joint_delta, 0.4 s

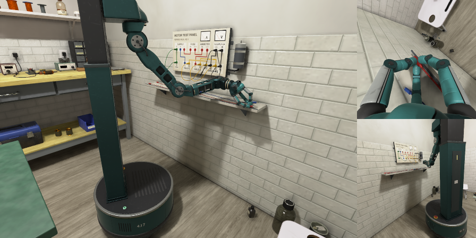R joints 3 35 69 -81 -60 -102, 675 -220 822, 40 -64 -65, -25 61 -75, 6, tips 0 -8 150, 11 6 152, -12 7 151. Torso joints 518. Base. Camera -40 -1054 1133, 30 88 -37, 95 -32 1

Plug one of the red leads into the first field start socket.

R524482640618505464494t500501499i491494495m510495495 B500500500
